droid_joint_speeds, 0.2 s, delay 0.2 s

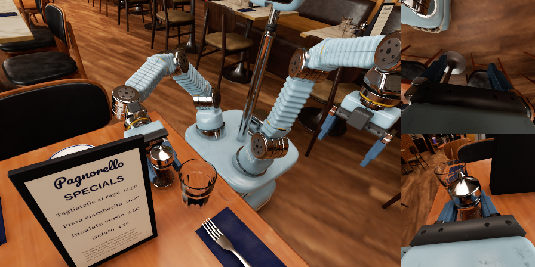R joints -28 44 7 63 53 51 95, 561 237 51, 3 97 -26, 100 -3 1, 51. L joints 70 -23 19 75 -5 111 -54, 202 452 116, 0 0 -100, 0 100 0, 94. Torso joints 159. Camera 726 535 454, -50 -57 -65, -79 60 8

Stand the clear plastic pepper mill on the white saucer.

[-0.02, -0.09, -0.07, -0.23, -0.11, 0.22, 0.27, 0.57, 0.00, 0.00, 0.00, 0.00, 0.00, 0.00, 0.00, 0.00, 0.000]
